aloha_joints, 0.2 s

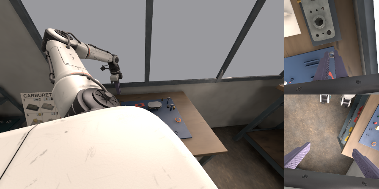R joints 132 5 -104 69 132 -97 61, 441 5 423, 0 0 -100, 0 100 0, 128. L joints 48 118 -85 78 118 -63 -65, 137 731 129, 0 0 -100, 33 94 0, 15. Torso joints 385. Base. Head 70 38. Camera 100 81 586, 27 74 -61, 94 -34 0
[0.837, 2.052, -1.485, 1.363, 2.053, -1.098, -1.133, 0.12, 2.302, 0.082, -1.823, 1.197, 2.310, -1.690, 1.065, 1.00, 0.385, 0.000, 0.000, 0.000, 1.220, 0.662]

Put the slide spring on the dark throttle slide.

[0.885, 2.090, -1.594, 1.312, 2.102, -1.081, -1.224, 0.10, 2.302, 0.082, -1.823, 1.197, 2.309, -1.690, 1.066, 1.00, 0.384, 0.000, 0.000, 0.000, 1.219, 0.662]
